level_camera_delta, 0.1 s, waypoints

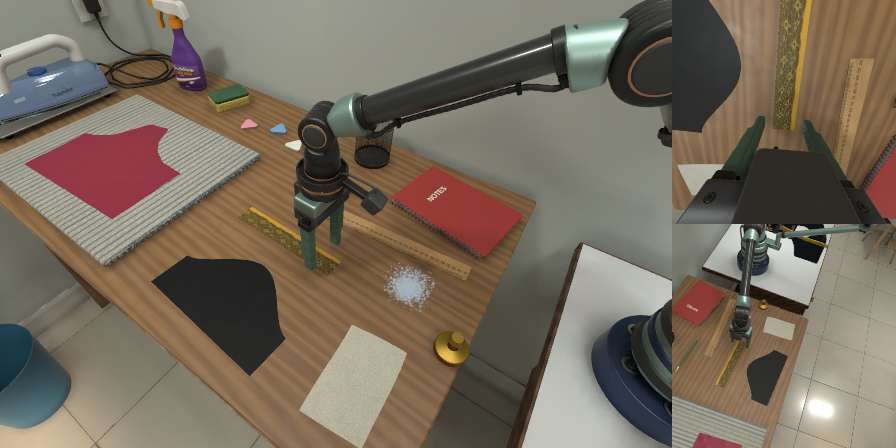R -12 469 377, 0 100 0, 61 0 80, 55. Camera 1304, 1 73 68, 100 -2 0

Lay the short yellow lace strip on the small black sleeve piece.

R499507498500500500500
